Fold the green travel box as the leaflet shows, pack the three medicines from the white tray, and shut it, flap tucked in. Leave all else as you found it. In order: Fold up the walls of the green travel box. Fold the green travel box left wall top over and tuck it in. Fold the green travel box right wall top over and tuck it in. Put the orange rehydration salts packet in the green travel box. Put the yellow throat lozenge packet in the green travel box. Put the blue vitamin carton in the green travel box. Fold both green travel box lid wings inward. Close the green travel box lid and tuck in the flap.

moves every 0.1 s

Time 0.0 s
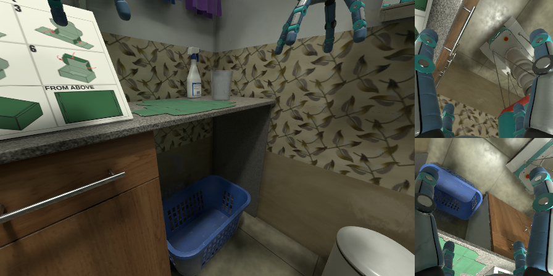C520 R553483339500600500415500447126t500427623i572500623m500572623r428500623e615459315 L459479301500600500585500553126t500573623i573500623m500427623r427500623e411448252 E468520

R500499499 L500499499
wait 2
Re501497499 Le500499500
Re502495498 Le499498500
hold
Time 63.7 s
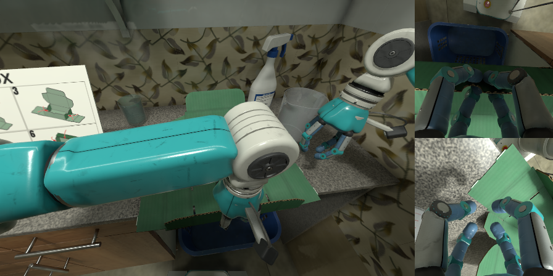C544 R567573313477597490404476489030t500478623i522500623m500521623r479500623e611525254 L514585280499600501446500416000t500508620i511500619m500495622r494500622e443531265 E500545

Re476521491
Re472521491
Re470519492
Re469517493
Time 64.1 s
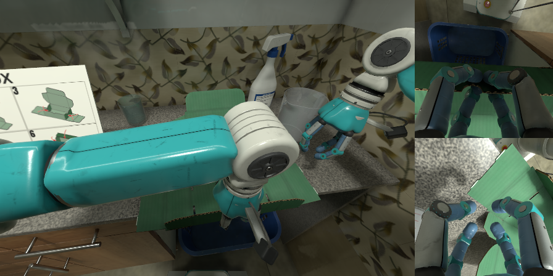C544 R567573313477597490404476489030t500478623i522500623m500521623r479500623e600534250 L514585280499600500446500416000t500508620i511500619m500495622r494500622e443531265 E500545

R500499500501500500500e468514494
Re467512496
Re473508498
hold
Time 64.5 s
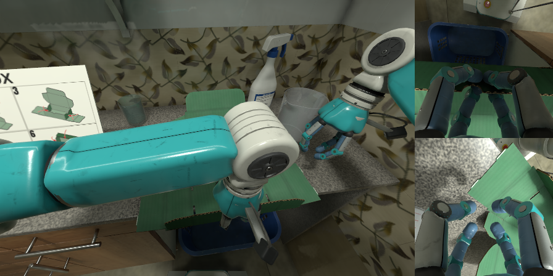C544 R567573313476597490404475489030t500478623i522500623m500521623r479500623e586539249 L514585280500600500446500416000t500508620i511500619m500495622r494500622e444531265 E500545

R500499499500500499500
hold
hold
R499499500500500501500
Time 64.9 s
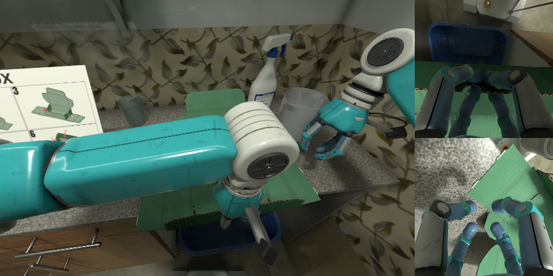C544 R567574313477597490403476489030t500478623i522500623m500521623r479500623e586539249 L514585280499600500446500416000t500508620i511500619m500495622r494500622e444531265 E500545

R498503499497500505500 L505499497
R496506498495501509500e507497503 L511499494499501499500
R495508497494501511500e511496502 L514499493499502499500
R496508497495501510500e510497502 L512500494500502500500
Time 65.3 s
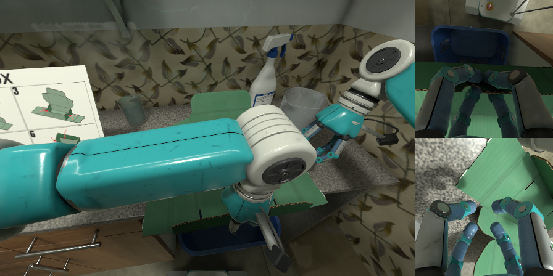C544 R565577312464592483407463492030t500478623i522500623m500521623r479500623e588538250 L519585278500600500444500417000t500508620i511500619m500495622r494500622e447530264 E500545

R498504498497501506500e506498501 L507499496
hold
hold
L500500499
Rt500494500i511500500m500510500r490500500
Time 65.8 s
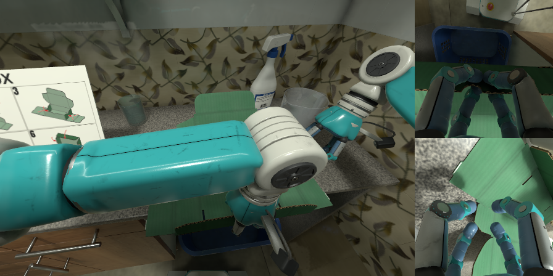C544 R564578312461590482409460494030t500478623i522500623m500521623r479500623e590537250 L520585277500600501444500417000t500508620i511500619m500495622r494500622e448530264 E500545

Ri514500502m500513502r486500502
Ri518500503m500518503r482500503
Ri519500502m500519502r481500502
Rt500499500i519500501m500519501r481500501
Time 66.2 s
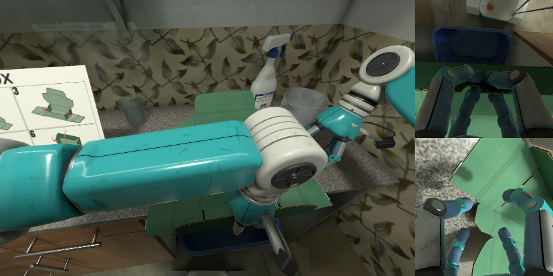C544 R564578312461590482409460494055t500472623i542500626m500540626r459500626e590537250 L520585277500600501444500417000t500508620i511500619m500495622r494500622e448530264 E500545

Ri519500499m500519499r481500499
Ri519500497m500517498r482500498
Ri519500496m500514498r485500498
Ri519500495m500510499r489500499
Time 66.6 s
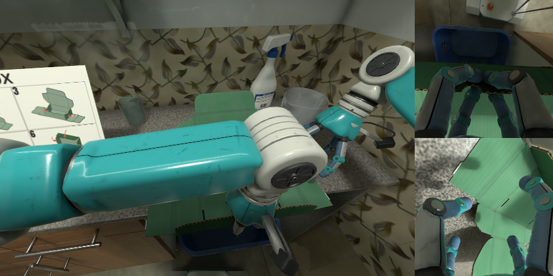C544 R564578312461590482409460494074t500472623i564500624m500559625r439500624e590537250 L520585277500600501444500417000t500508620i511500619m500495622r494500622e448530264 E500545

Ri518500494m500507500r492500499 Lm499535462
Ri516500494m500505500r493500499
Ri512500494m500506499r494500499
Ri509500496m500506499r494500499
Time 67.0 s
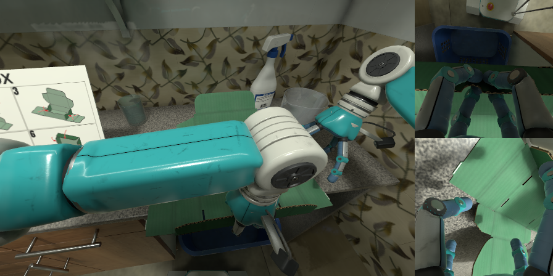C544 R564578312461590482409460494081t500472623i581500617m500567624r431500624e590537250 L520585277500600501444500417000t500508620i511500619m500495622r494500622e448530264 E500545

R498500500500500501500i507500496m500506499r494500499
R489503499498500504500i505500498m500505499r495500499e499499502
R480507498496501508500i505500497e499499504
R477509497495501510500i504500498e499498504
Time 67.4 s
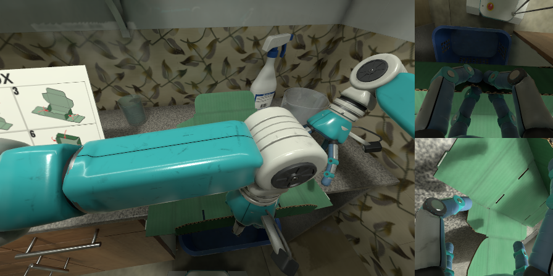C544 R558580312454586479412452496087t500472623i588500614m500572623r425500622e589537251 L520585277500600501444500417000t500508620i511500619m500495622r494500622e448530264 E500545

R477509497495501511500i503500498e498499504
R477509496495502511500i502500499e494500503
R477509495495503511500e489502501
R481507493495502511500e489504498
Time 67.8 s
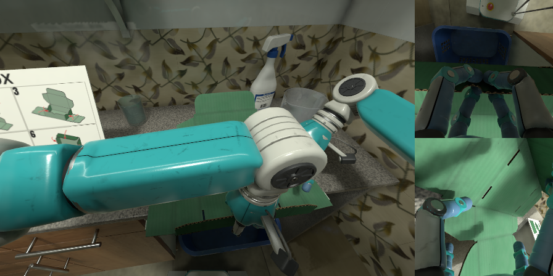C544 R549584310441577475420440502087t500472623i590500613m500573623r425500622e587537252 L520585277500600501444500417000t500508620i511500619m500495622r494500622e448530264 E500545

R486504490496502511500e493505494
R492499486498502507500
R497496484500501503500
R499496482502500501500
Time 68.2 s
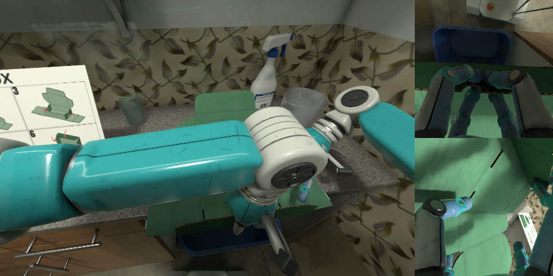C544 R544584304432569474428431506087t500472623i591500613m500573623r424500622e585540247 L520585277500600501444500417000t500508620i511500619m500495622r494500622e448530264 E500545

R499496482504500501500
R499499482505500501500r503500501
R498503483507500501500r507500503
R498506486508500501500r511500504
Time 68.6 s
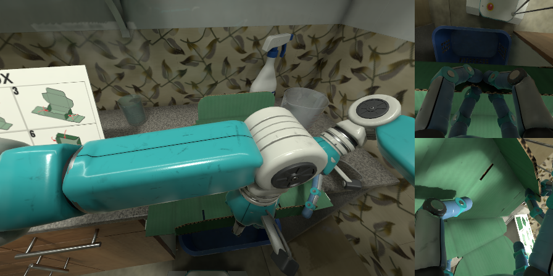C544 R544584298431570482429430499087t500472623i591500613m500573623r423500621e586543237 L520585277500600500444500417000t500508620i511500619m500495622r494500622e448530264 E500545

R498508490508500501500r513500505
R498510494506501501500r513500505
R498511497502502501500
R498511499500503500500r503500502
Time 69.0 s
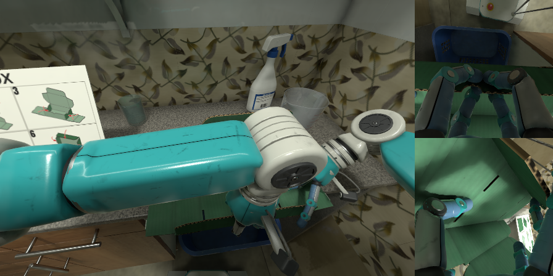C544 R543588296430570488430429496086t500473623i591500613m500573623r433500625e585545231 L520585277500600500444500417000t500508620i511500619m500495622r494500622e448530264 E500545

R498510499499504500500r495500499
R498508498t500495502r490500496 Lt499478483i471499475m499536462
R498506498t500489504r484500493
Rt500483505i498500502r484500491
